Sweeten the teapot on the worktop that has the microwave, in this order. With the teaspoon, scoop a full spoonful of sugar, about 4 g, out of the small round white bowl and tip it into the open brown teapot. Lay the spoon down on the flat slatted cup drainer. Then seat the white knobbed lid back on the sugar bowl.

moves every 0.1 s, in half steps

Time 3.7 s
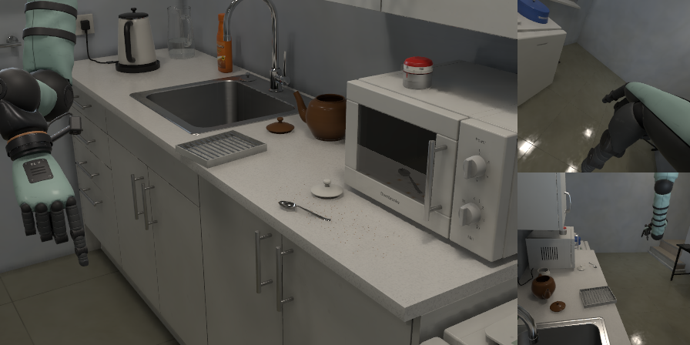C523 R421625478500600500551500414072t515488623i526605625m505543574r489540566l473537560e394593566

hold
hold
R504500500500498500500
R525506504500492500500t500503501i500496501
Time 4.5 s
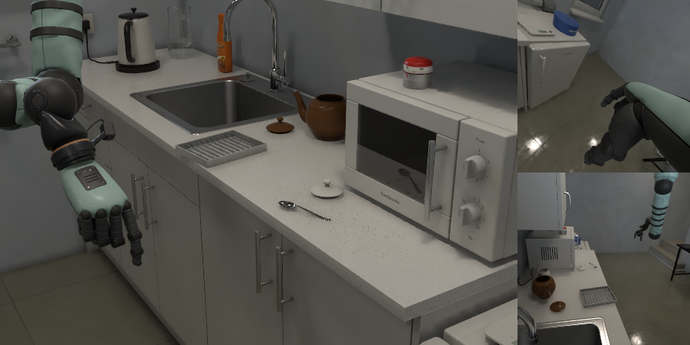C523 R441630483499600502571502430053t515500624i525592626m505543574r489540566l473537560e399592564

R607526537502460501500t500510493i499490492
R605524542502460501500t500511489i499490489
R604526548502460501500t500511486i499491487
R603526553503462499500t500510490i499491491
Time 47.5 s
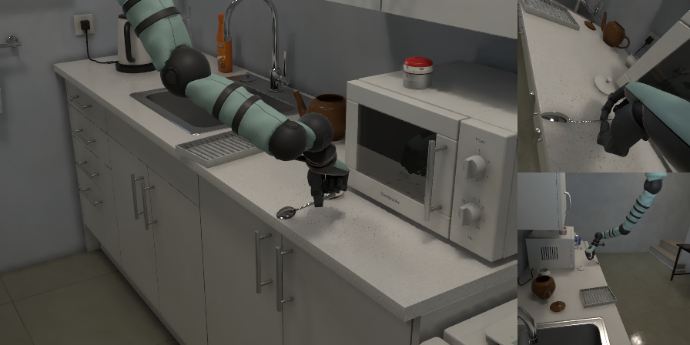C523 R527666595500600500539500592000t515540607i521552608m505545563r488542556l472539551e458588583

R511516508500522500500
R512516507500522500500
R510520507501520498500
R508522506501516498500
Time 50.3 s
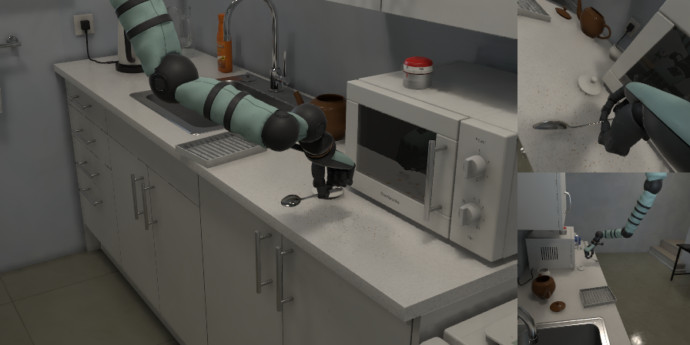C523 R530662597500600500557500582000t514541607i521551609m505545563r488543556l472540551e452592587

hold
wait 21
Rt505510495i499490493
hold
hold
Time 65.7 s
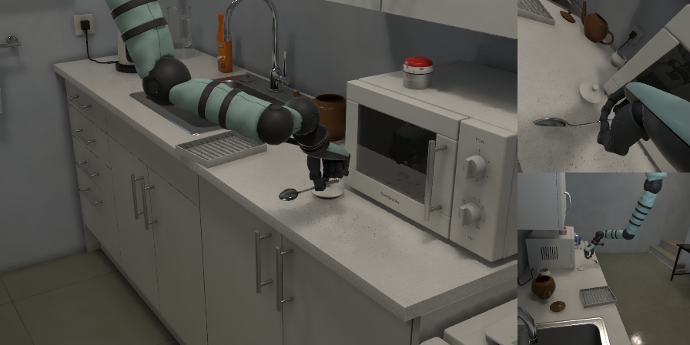C523 R529659604508600498553497585000t515541608i521551609m505545563r488543556l472540551e448594591

R482454590494482469500
R476452601494478465500
R482450599493476462500
R485450601494474460500
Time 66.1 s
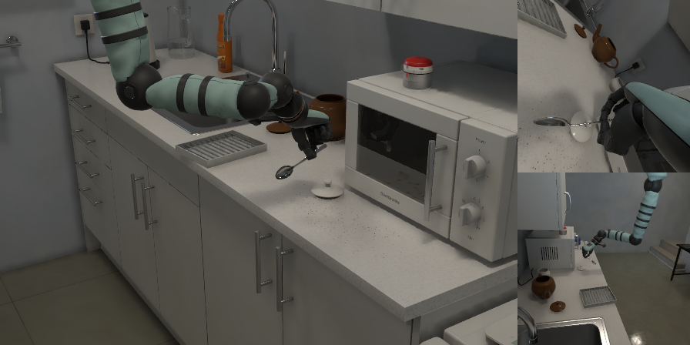C523 R526648626535594496536490593000t515541608i521551609m505545563r488543556l472540551e432599602

R492452600494472456500
R497458600492470455500
R503462601492472455500
R514466602492472455500
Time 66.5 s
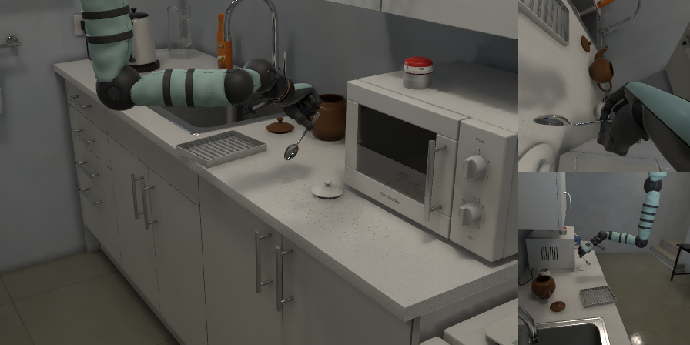C523 R527638649564577502511489599000t515541608i521551609m505545563r488543556l472540551e421601607

R521474602494472456500
R530480602495476459500
R532484603493478462500
R535488605494478465500
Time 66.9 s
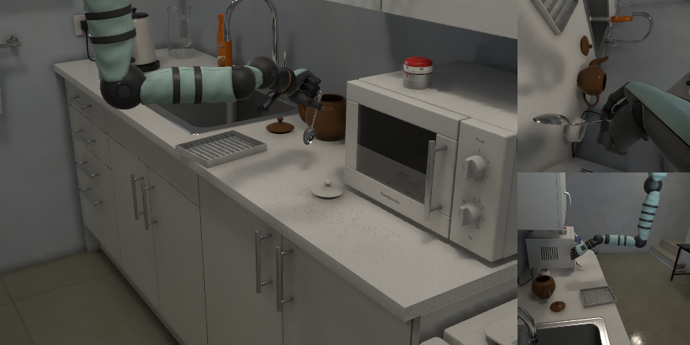C523 R534632672583555512489495599000t515541608i521551609m505545563r488543556l472540551e423601609

R540492603495480468500
R543496602497482471500
R542498604495484475500
R545500603494486477500
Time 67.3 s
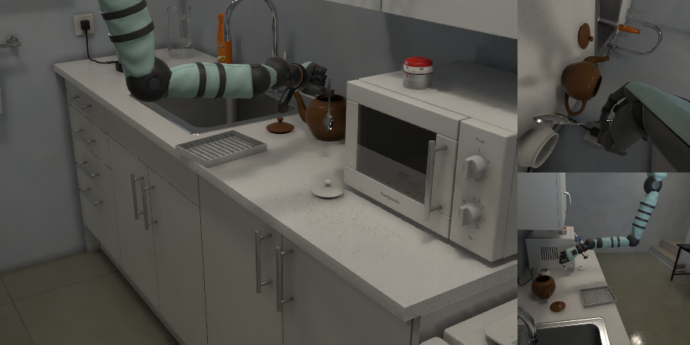C523 R544631695590537521476503597000t515541608i521551609m505545563r488543556l472540551e435599615

R542500599496486478500
R535500580498488483500
R524502553498492490500
R515502528498496495500
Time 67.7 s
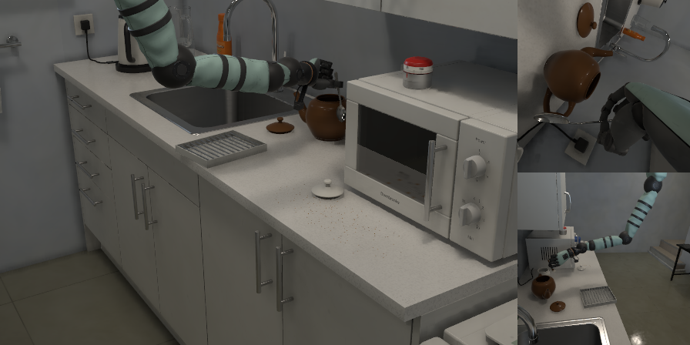C523 R551630711592527527470507595000t515541608i521551609m505545563r488543556l472540551e448594625

hold
R502502501
hold
hold
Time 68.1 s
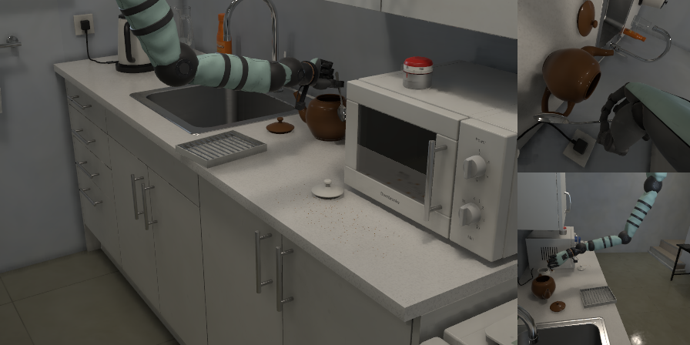C523 R551630712592527528469508595000t515541608i521551609m505545563r488543556l472540551e449593626

hold
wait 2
B507506500
B517517500
B528528500
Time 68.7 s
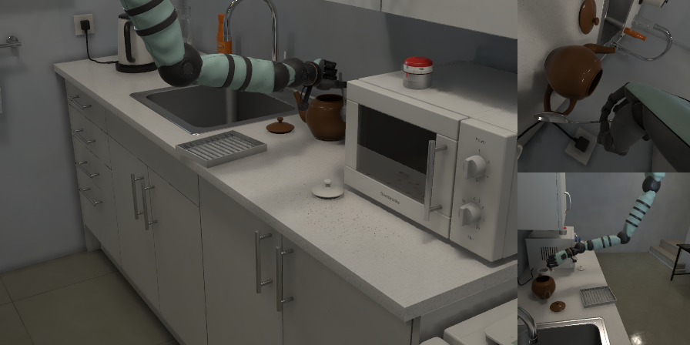C523 R555631710592527528469508595000t515541608i521551609m505545563r488543556l472540551e453593624

B534533500
B534534500
B529529500
B521521500
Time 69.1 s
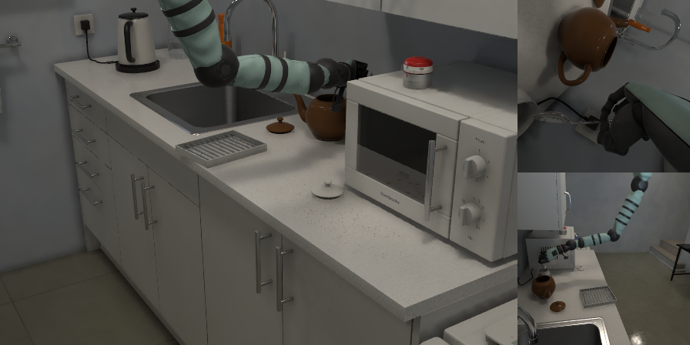C523 R576630705592527528469508595000t515541608i521551609m505545563r488543556l472540551e473593619

hold
hold
hold
hold
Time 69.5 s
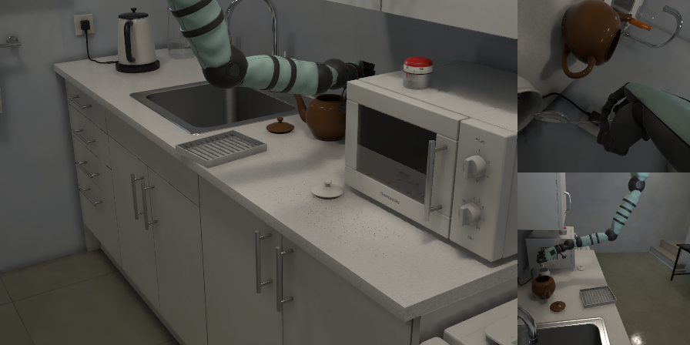C523 R578631704592527528469508595000t515541608i521551609m505545563r488543556l472540551e476593619

hold
hold
hold
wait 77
R505512498495496502500
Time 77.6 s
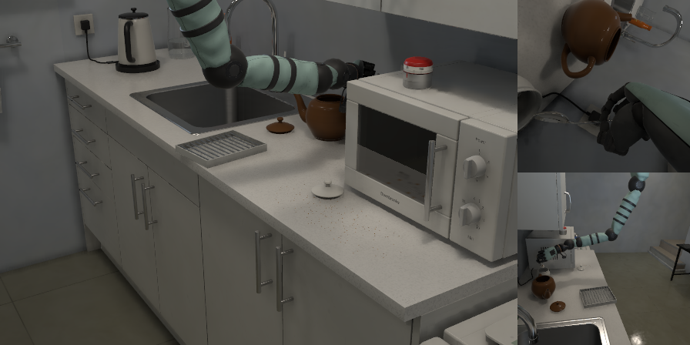C523 R578631705592527528469508595000t515541608i521551609m505545563r488543556l472540551e476593619

R510524498490492502500
R510536498499496502500
R505546496510504503500
R501548494516504504500
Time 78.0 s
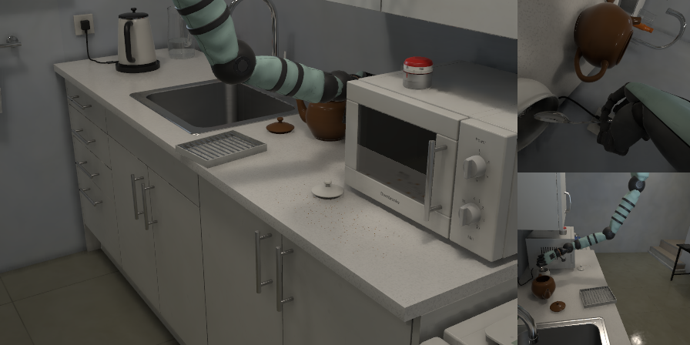C523 R580640704591528529468506595000t515541608i521551609m505545563r488543556l472540551e481591620

R503544495516502504500
R502536496
R498530499497500501500
R499526502491500500500
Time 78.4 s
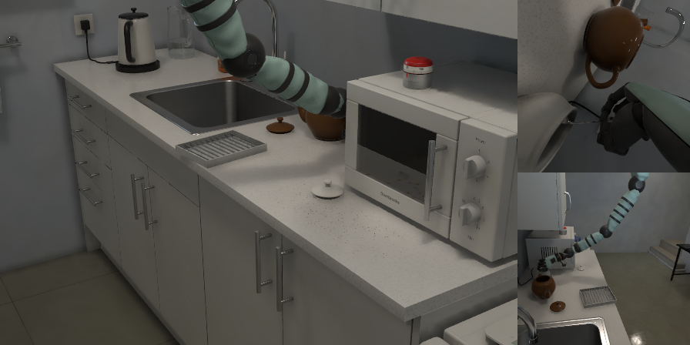C523 R580647703591528530468502595000t515541608i521551609m505545563r488543556l472540551e486588622

R501520503488498498500
R496518503478492495500
R490520502470486493500
R489518503468482492500
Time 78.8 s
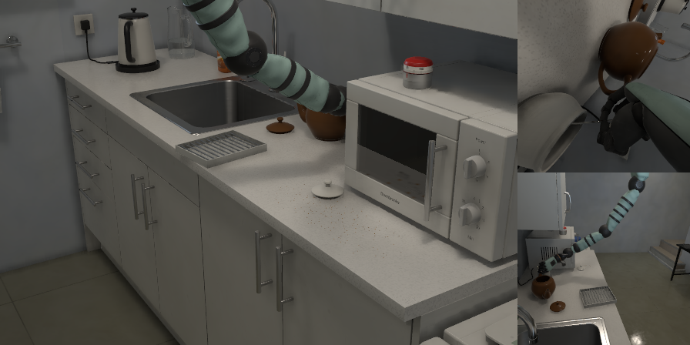C523 R579652704590530531462521590000t515541608i521551609m505545563r488543556l472540551e487587623

R490518502469480490500
R494518499472482489500
R493518496472484489500
R492514498472484489500
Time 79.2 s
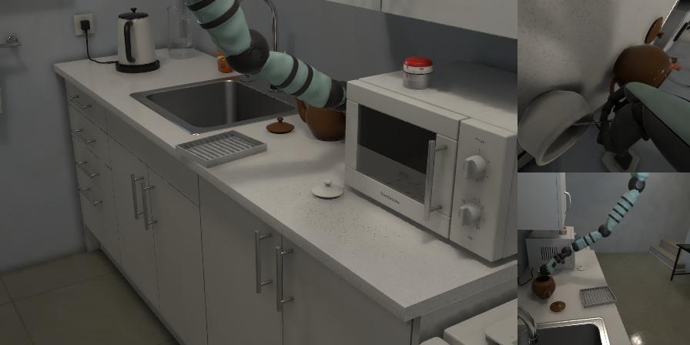C523 R577655704588530537453543577000t515541608i521551609m505545563r488543556l472540551e488587624

R491512500473484488500
R492510498472482485500
R490508497472482485500
R488506498473484486500
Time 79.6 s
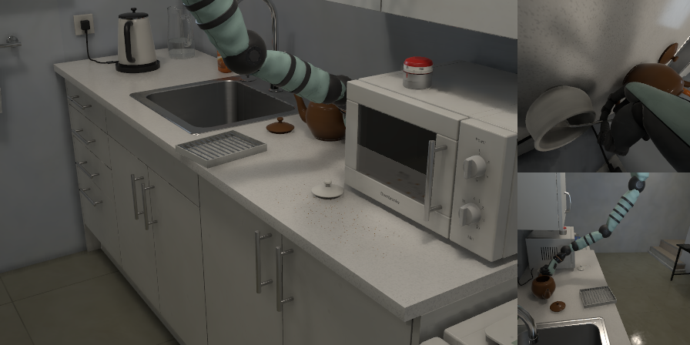C523 R575657704586528543450564559000t515541608i521551609m505545563r488543556l472540551e487587625

R487506500473484483500
R484506501474482481500
R483506502474482481500
R483504502475484480500
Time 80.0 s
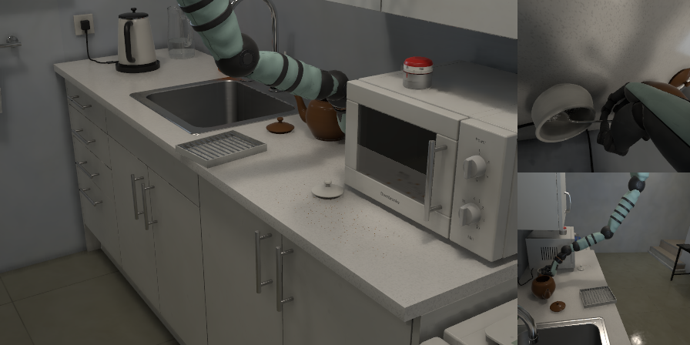C523 R572658705584526549454581537000t515541608i521551609m505545563r488543556l472540551e482589625

R485500503478486482500t504511494i499490493
R488490505482492483500
R493478510487498486500
R491468509491500491500
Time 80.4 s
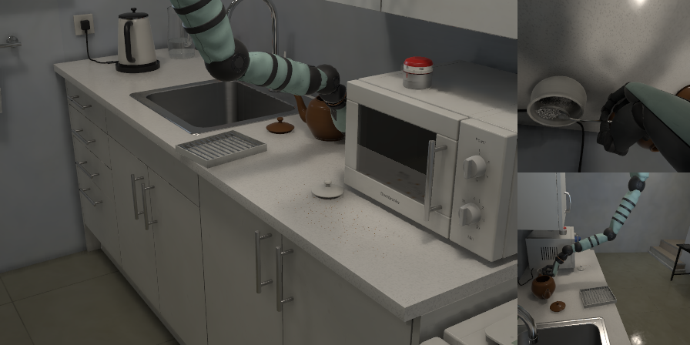C523 R569655706583523550461589524000t516541608i521551609m505545563r488543556l472540551e477591626

R494462506
R497474505
R499490502
hold
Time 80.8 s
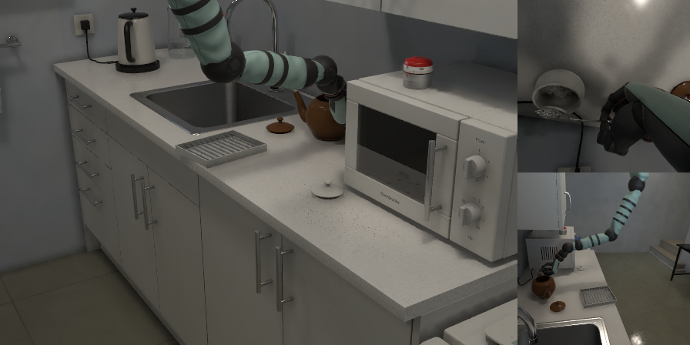C523 R568650707584522550462590523000t516541608i521551609m505545563r488543556l472540551e475592625

R500500500498500499500
hold
hold
hold
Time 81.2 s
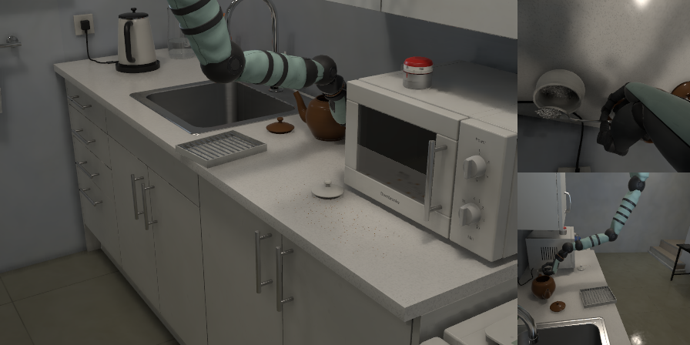C523 R568650707584522550463590522000t516541608i521551609m505545563r488543556l472540551e475592625

hold
hold
hold
hold
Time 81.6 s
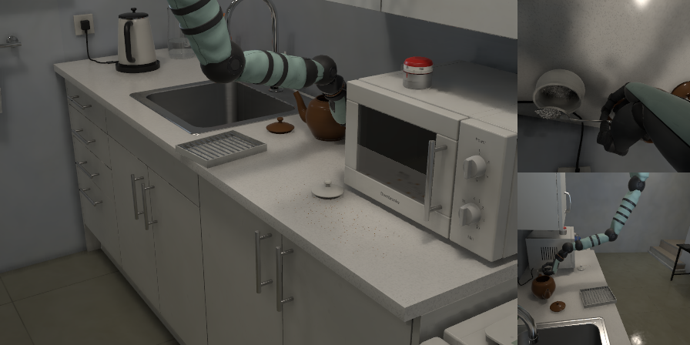C523 R568650707584522550463590522000t516541608i521551609m505545563r488543556l472540551e475592625

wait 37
Rt503511493i499491494
hold
hold
hold
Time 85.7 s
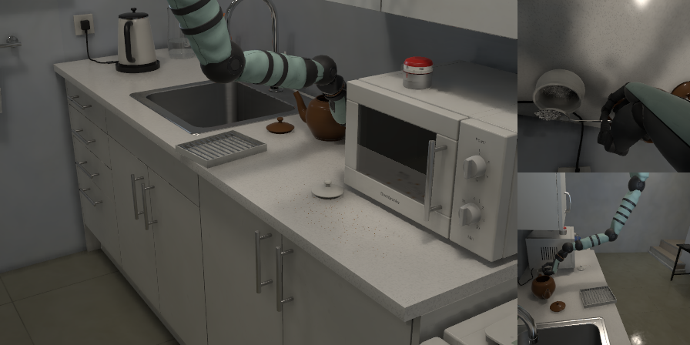C523 R568650707584522550463590522000t515541607i521551609m505545563r488543556l472540551e475592625

hold
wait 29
R498476504
R494454506
R488450514
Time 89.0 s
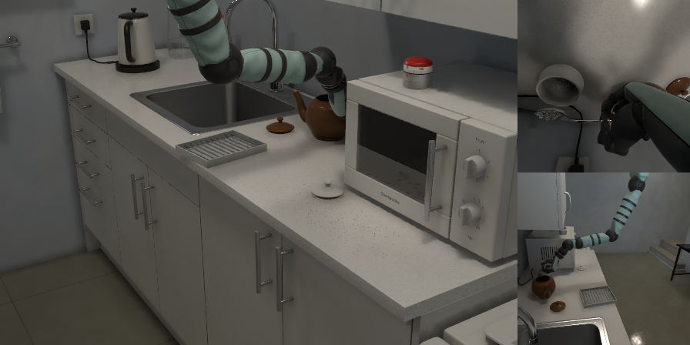C523 R567644708584522550463590522000t515541607i521551609m505545563r488543556l472540551e474593625

R481456524500498500500
R471462534498496499500
R465464540498496499500
R460470546498496499500
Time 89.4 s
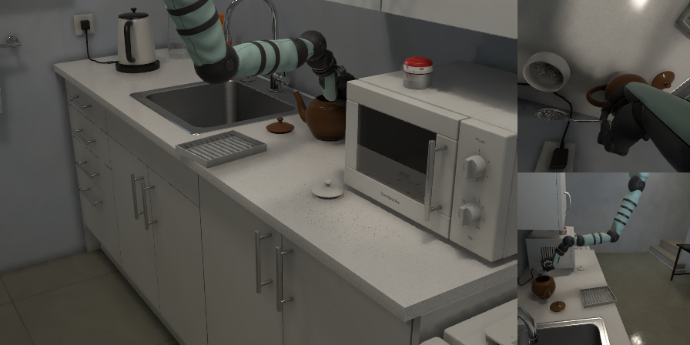C523 R560635716582523552462590520000t515541607i521551609m505545563r488543556l472540551e471593627

R460474549499494497500
R458480550499494497500
R457486547498494499500
R458490550498494499500
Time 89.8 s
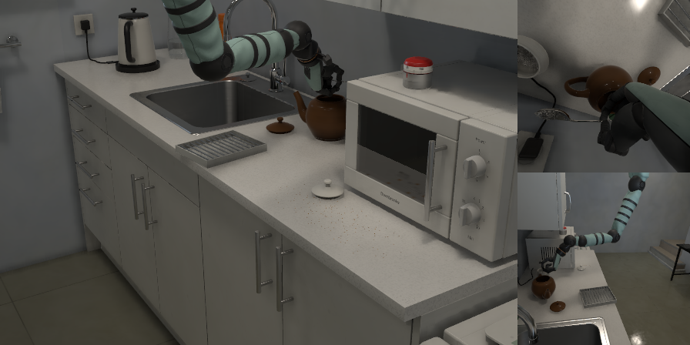C523 R551631727580522555463591518000t515541607i521551609m505545563r488543556l472540551e468592631

R457494552498496499500
R454498553498496499500
R455504551498494499500
R458508550498494499500
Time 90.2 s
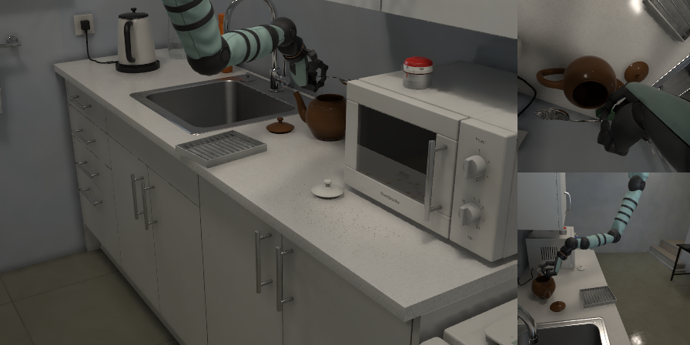C523 R541631739578522558463592515000t515541607i521551609m505545563r488543556l472540551e466591637

R458512550498494499500
R457512547498494499500
R463508544498496499500t504510495i499490493m500500499
R476506528
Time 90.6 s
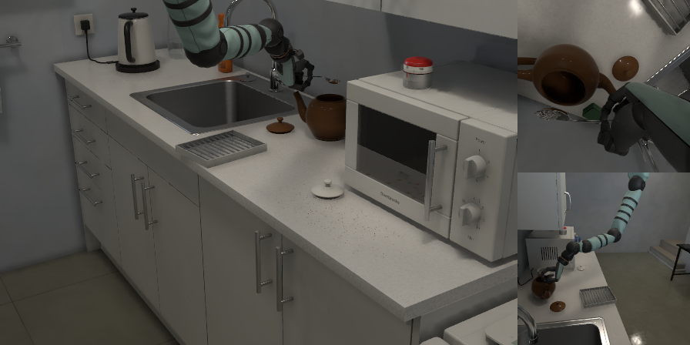C523 R532634749576522561463592513000t515541608i521551609m505545563r488543556l472540551e464588644

R490502510500498500500
hold
hold
R502500501
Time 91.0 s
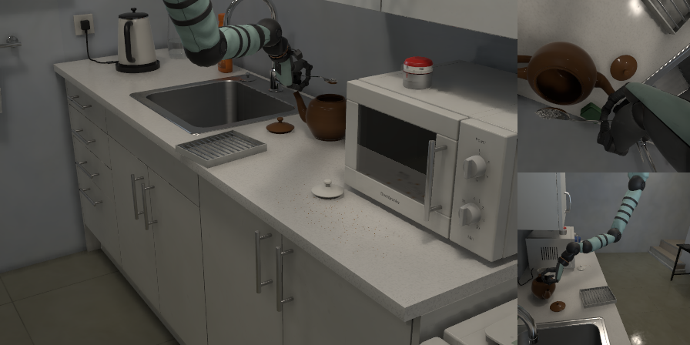C523 R532634749576522561463592512000t515541608i521551609m505545562r488543556l472540551e464587645

hold
hold
hold
hold
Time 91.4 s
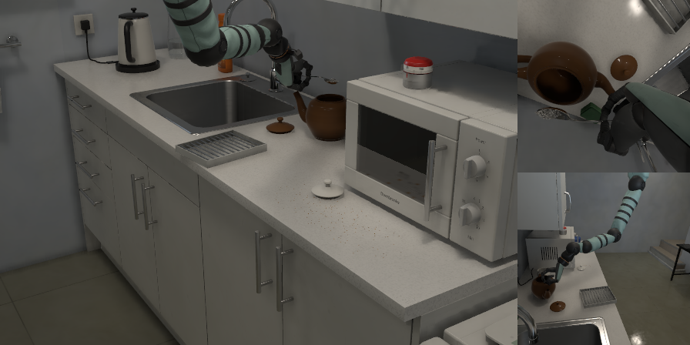C523 R532634749576522561463592512000t515541608i521551609m505545562r488543556l472540551e464587645

hold
hold
R497498496511500513500
R497498494522500527500
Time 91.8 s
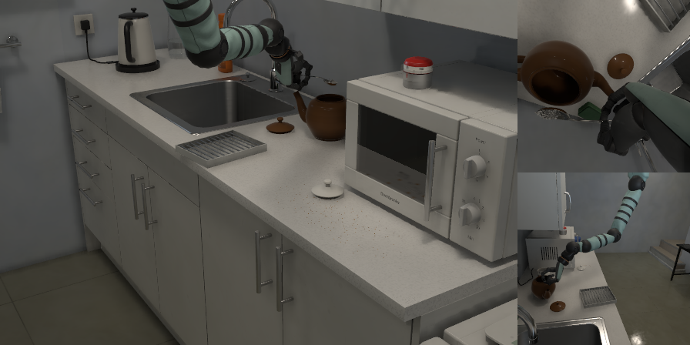C523 R531634749575524562457588518000t515541608i521551609m505545562r488543556l472540551e465588643

R498498490524498531500
R498494495526498532500
R502494492525500534500
R506490489525498534500
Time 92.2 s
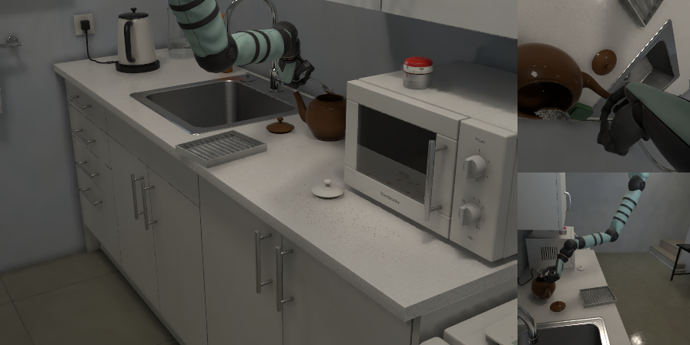C523 R531633747568529567437570533000t515541608i521551609m505545562r488543556l472540551e470589638

R508486489526498532500
R510486490526500532500
R514486491526498532500
R517484489526498532500
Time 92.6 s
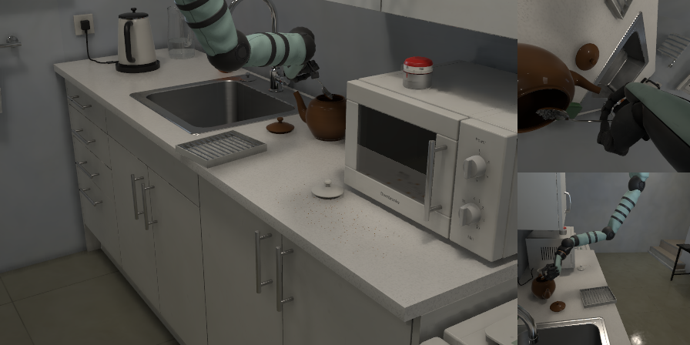C523 R533630745560530574423546544000t515541608i521551609m505545562r488543556l472540551e478588634

R519484485526500532500
R517486484526500532500
R522486484525500529500
R521486486524500527500
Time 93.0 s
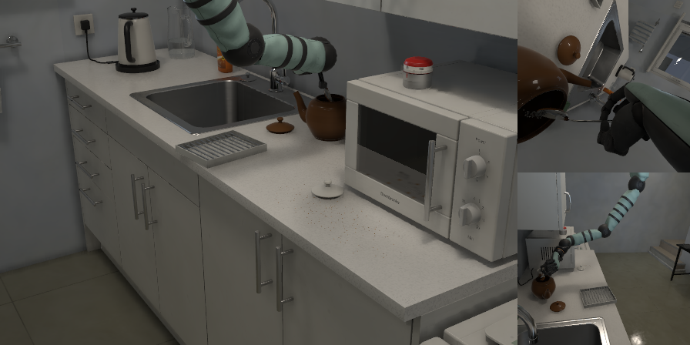C523 R537626742554529579416517551000t515541608i521551609m505545562r488543556l472540551e486585633

R512490490516498517500
R505498496505498507500
hold
R500500500
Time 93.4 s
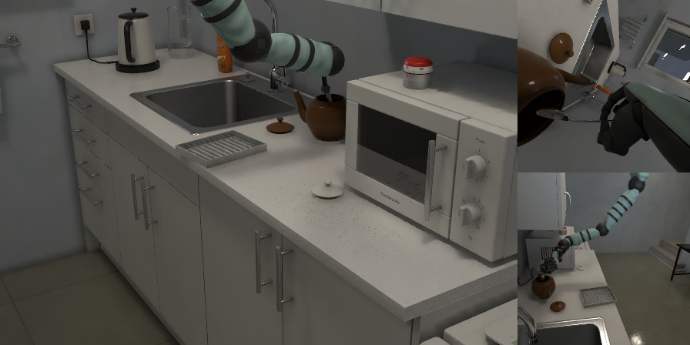C523 R538626741552528581415510551000t515541608i521551609m505545562r488543556l472540551e489583633

hold
hold
hold
hold
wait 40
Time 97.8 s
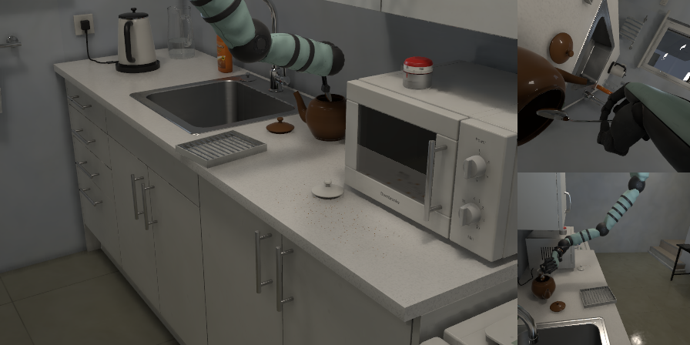C523 R538625741552528581415510551000t515541608i521551609m505545562r488543556l472540551e489583633

R489480494495506504500
R476460490490510510500
R459464483483514516500
R450474478478522520500
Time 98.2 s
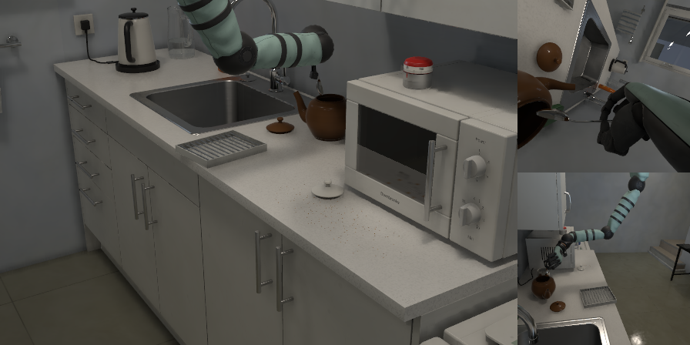C523 R532619738555541573419508558000t515541608i521551609m505545562r488543556l472540551e481588629

R436486471473528524500
R426494465469532529500
R422500463464534533500
R420508462463536535500
